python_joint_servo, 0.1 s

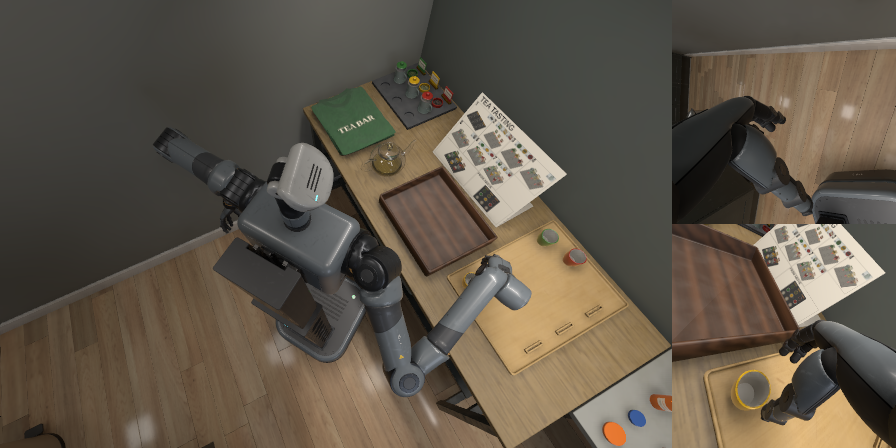R joints -44 38 47 132 74 -73 -18, 294 -520 969, -1 1 -100, 99 11 -1, 71, tips 17 3 124, 27 90 125, 6 90 125, -13 40 67. L joints 16 94 -94 94 -94 34 -64, 98 472 683, -15 -50 -85, 44 -80 40, 96, tips 17 13 122, 29 -106 123, 6 -107 125, -18 -107 121. Torso joints 692. Base. Camera -172 -270 2000, 34 24 -91, 50 -86 -4
right.servo_j([-0.774, 0.662, 0.828, 2.307, 1.286, -1.282, -0.311])
right.gripper.move(0.071)
right.move_thumb(0.017, 0.003, 0.124)
right.move_index(0.027, 0.090, 0.125)
right.move_middle(0.006, 0.090, 0.125)
right.move_ring(-0.013, 0.040, 0.067)
left.servo_j([0.273, 1.646, -1.635, 1.645, -1.649, 0.602, -1.116])
left.gripper.move(0.096)
left.move_thumb(0.017, 0.013, 0.122)
left.move_index(0.029, -0.106, 0.123)
left.move_middle(0.006, -0.107, 0.125)
left.move_ring(-0.018, -0.107, 0.121)
torso.move(0.692)
base.move(0.000, 0.000, 0.000)

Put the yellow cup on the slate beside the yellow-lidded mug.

right.servo_j([-0.790, 0.628, 0.776, 2.294, 1.290, -1.251, -0.418])
right.move_thumb(0.017, 0.002, 0.124)
right.move_ring(-0.013, 0.040, 0.066)
